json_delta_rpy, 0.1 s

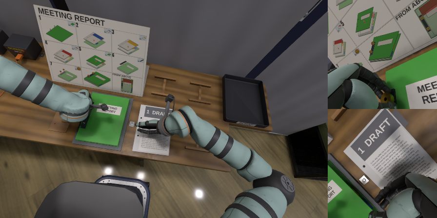R 396 -91 110, 1 94 -34, 0 -34 -94, 15, tips 13 26 104, 18 53 105, 3 53 105. L 478 135 46, 0 1 -100, -88 -47 0, 16, tips 14 -24 104, 19 -52 106, 3 -53 106. Base. Camera 212 -136 679, 43 -5 -90, 12 -99 12

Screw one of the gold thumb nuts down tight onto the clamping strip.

{"left": {"position": {"x": -0.1, "y": 0.7, "z": 0.0}, "rotation": {"roll": 0.1, "pitch": 0.0, "yaw": 10.9}, "grip": 0.24, "index": {"index_x": 0.0, "index_y": -1.8, "index_z": 0.1}}}
